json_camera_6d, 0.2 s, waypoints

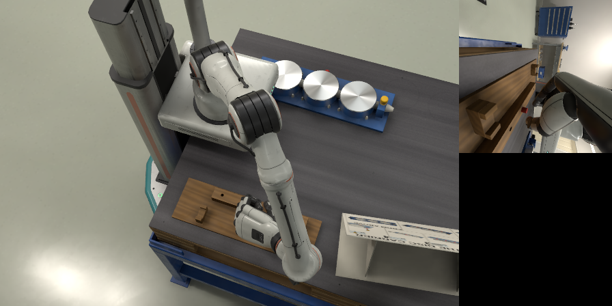R 84 155 1612, 13 -50 86, -99 -6 11, 16, tips 21 40 177, 22 93 178, 9 62 105, -14 57 94, -30 56 85. Base. Camera 1748, -9 -43 -90
{"arm": {"position": [0.084, 0.155, 1.612], "rotation": [0.004, 0.866, 0.500, -0.992, -0.061, 0.112], "gripper": 0.016, "thumb": [0.021, 0.040, 0.177], "index": [0.022, 0.093, 0.178], "middle": [0.009, 0.062, 0.105], "ring": [-0.014, 0.057, 0.094], "little": [-0.030, 0.056, 0.085]}, "base": [0.000, 0.000, 0.000]}

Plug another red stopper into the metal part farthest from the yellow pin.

{"arm": {"position": [0.088, 0.161, 1.628], "rotation": [0.010, 0.863, 0.506, -0.992, -0.055, 0.113], "gripper": 0.016, "thumb": [0.021, 0.040, 0.177], "index": [0.021, 0.093, 0.178], "middle": [0.009, 0.062, 0.105], "ring": [-0.014, 0.057, 0.094], "little": [-0.030, 0.056, 0.085]}, "base": [0.000, 0.000, 0.000]}
